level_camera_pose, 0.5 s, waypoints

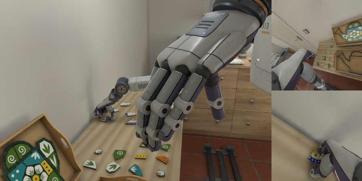R -179 537 1069, 0 100 0, -96 0 29, 25, tips 16 19 107, 16 75 108, 6 44 69, -10 40 62, -21 40 56. L 60 135 261, 0 100 0, 90 0 43, 96, tips 15 12 123, 21 -106 124, 4 -106 125, -13 -107 122, -28 -104 102. Base. Camera 1338, -1 33 94, 100 3 0
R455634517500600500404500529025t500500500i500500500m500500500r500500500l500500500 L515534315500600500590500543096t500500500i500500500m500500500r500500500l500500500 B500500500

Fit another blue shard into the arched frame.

R455632517500600500404500529010t500510498i501490497m500500496r500501496l501500497
